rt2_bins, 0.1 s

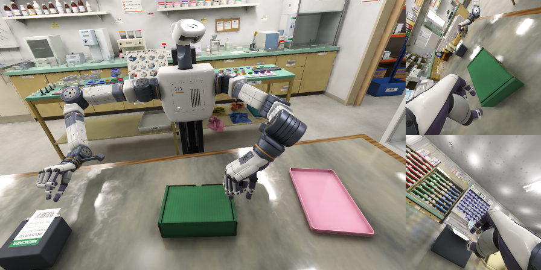R 572 -487 94, 88 -3 -47, 47 -2 88, 8, tips 15 30 125, 16 64 126, 6 43 74, -10 40 67, -21 39 60. L 702 106 143, 25 -3 -97, 11 99 0, 20, tips 15 -22 125, 15 -72 126, 6 -43 74, -10 -40 67, -21 -39 59. Base. Camera 1041 -15 569, -84 7 -53, 12 99 -5

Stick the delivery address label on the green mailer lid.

0 137 128 126 128 128 128 232 128 128 128 128 128 128 128 128 128 128 128 128 128 128 128 128 128 128 128 128 128 200 128 128 128 128 128 128 128 128 128 128 128 128 128 128 128 128 128 128
